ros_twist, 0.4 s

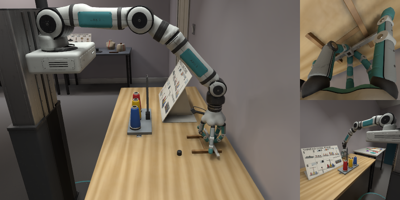R 717 -105 30, 0 0 -100, 100 0 0, 22, tips 0 -19 146, 101 -33 139, 11 15 146, -11 15 145, -102 -33 138. Base. Camera 420 -960 589, 2 92 -39, 100 -3 -2

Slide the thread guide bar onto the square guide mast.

twist: {linear: {x: 0.000, y: 0.000, z: 0.000}, angular: {x: 0.00, y: 0.00, z: 0.00}}
gripper: {position: 0.004}
thumb: {thumb_x: 0.000, thumb_y: 0.026, thumb_z: -0.015}
index: {index_x: -0.003, index_y: 0.001, index_z: 0.001}
middle: {middle_x: -0.015, middle_y: -0.019, middle_z: -0.011}
ring: {ring_x: 0.014, ring_y: -0.017, ring_z: -0.011}
little: {little_x: 0.001, little_y: 0.000, little_z: -0.002}
cmd_vel: {linear: {x: 0.000, y: 0.000}, angular: {z: 0.000}}
